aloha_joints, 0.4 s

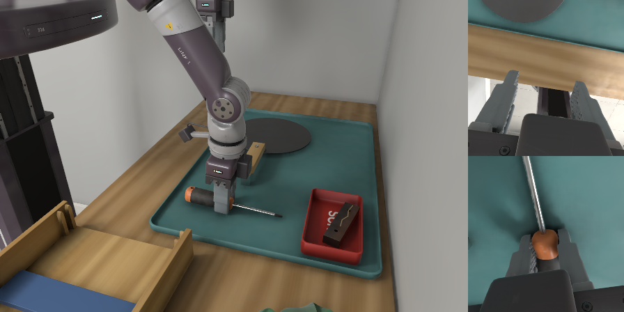R joints -8 75 26 47 7 36 3, 520 -108 21, -6 6 -100, 0 -100 -6, 28. L joints -4 20 27 108 0 25 4, 401 166 253, 0 0 -100, 1 -100 0, 60. Torso joints 912. Base. Camera 713 -659 456, -26 83 -49, 95 30 0
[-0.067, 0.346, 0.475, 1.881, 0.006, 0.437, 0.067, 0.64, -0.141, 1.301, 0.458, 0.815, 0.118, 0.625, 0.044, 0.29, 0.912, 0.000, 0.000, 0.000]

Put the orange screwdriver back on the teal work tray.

[-0.067, 0.347, 0.474, 1.880, 0.007, 0.441, 0.067, 0.64, -0.141, 1.299, 0.457, 0.816, 0.118, 0.626, 0.046, 0.19, 0.912, 0.000, 0.000, 0.000]
